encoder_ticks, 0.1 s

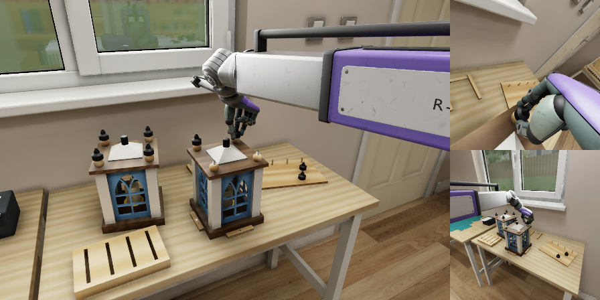R joints -13 85 182 -36 -71 81, 777 66 228, 7 4 -100, 51 -86 0, 19, tips 10 29 122, 24 63 123, 6 65 123, -8 29 65, -17 31 56. Torso joints 708. Base. Camera 84 392 550, 82 -35 -44, -39 -92 1
1904,3012,182,1642,1236,2972,19,10,29,122,24,63,123,6,65,123,-8,29,65,-17,31,56,708,0,0,2048

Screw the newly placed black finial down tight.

1903,3013,182,1642,1234,2973,20,11,29,122,24,63,123,7,65,123,-8,29,64,-17,31,57,708,0,0,2048
